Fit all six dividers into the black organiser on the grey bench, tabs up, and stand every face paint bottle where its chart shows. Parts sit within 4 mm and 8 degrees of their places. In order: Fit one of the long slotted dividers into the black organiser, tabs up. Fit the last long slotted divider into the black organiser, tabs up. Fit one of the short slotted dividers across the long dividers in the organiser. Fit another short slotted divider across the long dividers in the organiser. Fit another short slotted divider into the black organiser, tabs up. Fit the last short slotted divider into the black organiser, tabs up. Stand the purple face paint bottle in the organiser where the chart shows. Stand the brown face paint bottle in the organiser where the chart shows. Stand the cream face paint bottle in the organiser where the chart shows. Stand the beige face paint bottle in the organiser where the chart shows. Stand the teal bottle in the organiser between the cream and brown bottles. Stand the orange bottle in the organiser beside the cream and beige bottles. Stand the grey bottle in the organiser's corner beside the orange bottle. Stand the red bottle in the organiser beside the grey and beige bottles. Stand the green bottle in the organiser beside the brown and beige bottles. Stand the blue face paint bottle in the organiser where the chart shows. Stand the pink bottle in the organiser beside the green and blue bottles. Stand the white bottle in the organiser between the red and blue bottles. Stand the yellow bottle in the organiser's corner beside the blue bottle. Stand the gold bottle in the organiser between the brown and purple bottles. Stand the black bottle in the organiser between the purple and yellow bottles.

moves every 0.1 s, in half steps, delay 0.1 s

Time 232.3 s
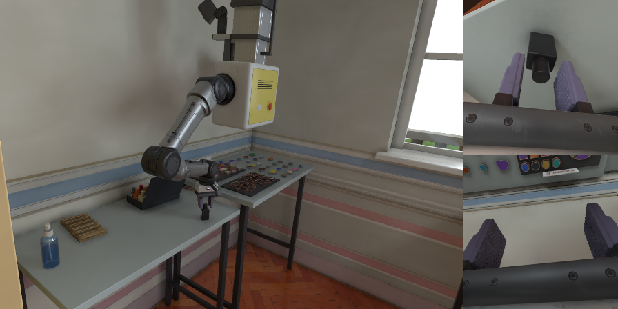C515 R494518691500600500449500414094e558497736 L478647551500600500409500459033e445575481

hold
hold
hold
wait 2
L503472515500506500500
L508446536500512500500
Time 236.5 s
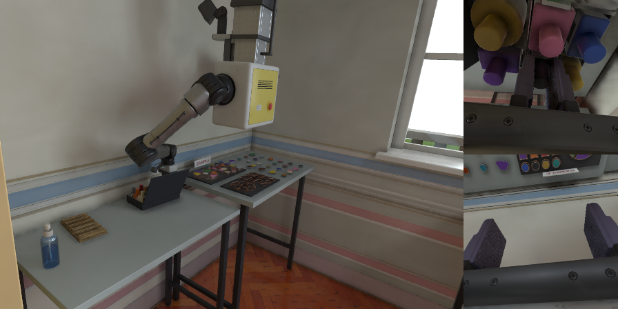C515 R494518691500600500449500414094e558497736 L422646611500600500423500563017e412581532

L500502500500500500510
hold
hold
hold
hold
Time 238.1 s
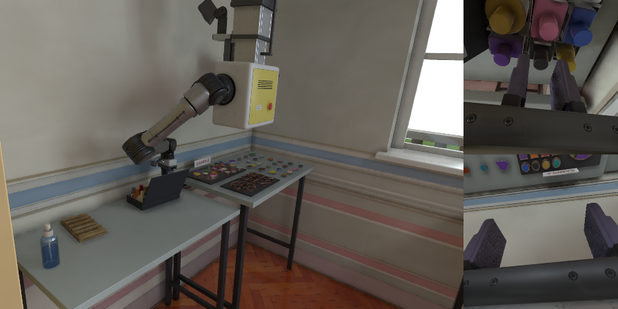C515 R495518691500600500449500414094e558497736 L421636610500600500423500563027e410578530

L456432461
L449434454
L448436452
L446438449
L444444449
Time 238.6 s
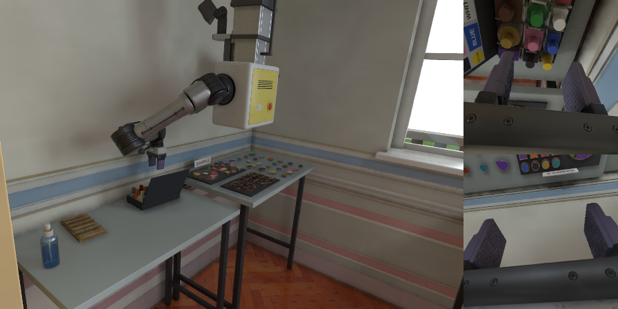C515 R494518691500600500449500414094e558497736 L408618598500600500423500563058e404567518

L441454444
L440468442
L448496450
L460520464
L477522482
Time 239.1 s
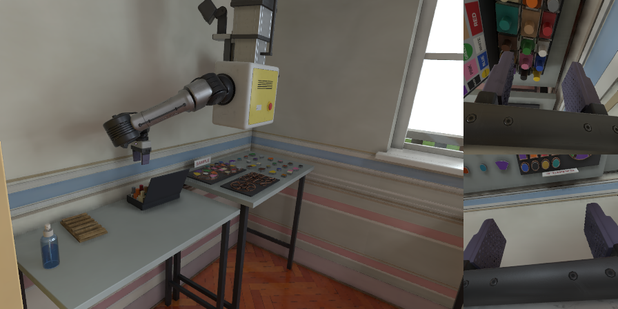C515 R494518691500600500449500414094e558497736 L394611585500600500423500563058e403555505

hold
hold
hold
hold
hold
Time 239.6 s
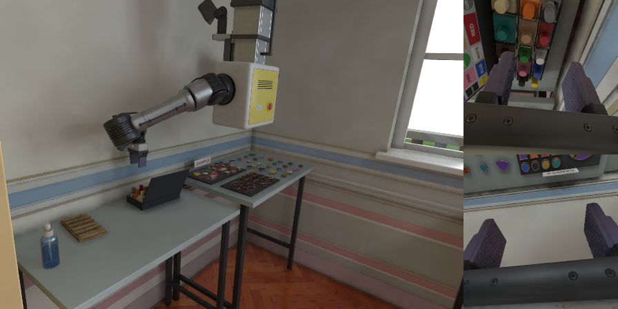C515 R494518691500600500449500414094e558497736 L392613583500600500423500563058e404555503

hold
hold
hold
hold
hold
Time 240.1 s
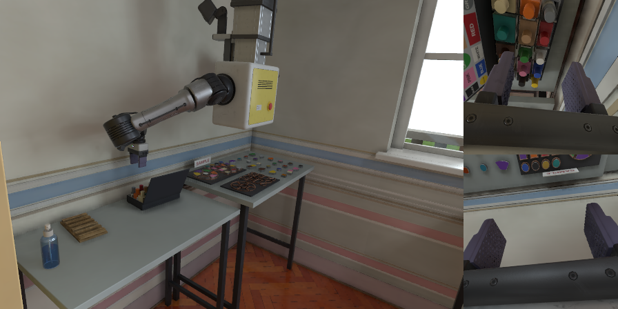C515 R494518691500600500449500414094e558497736 L392613583500600500423500563058e404555503

done
